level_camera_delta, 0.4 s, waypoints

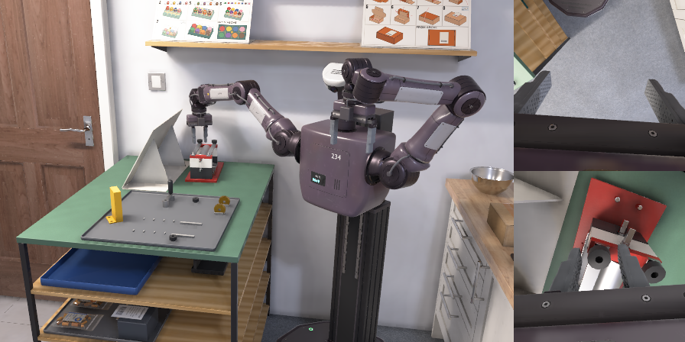R -255 639 2282, 0 100 -1, 94 0 34, 42. L 275 395 1392, 0 100 0, 72 0 -70, 110. Base. Camera 779, 1 33 95, 100 -2 0

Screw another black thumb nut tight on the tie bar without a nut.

R500501500500501500459 L500500500500500500500 B500500500
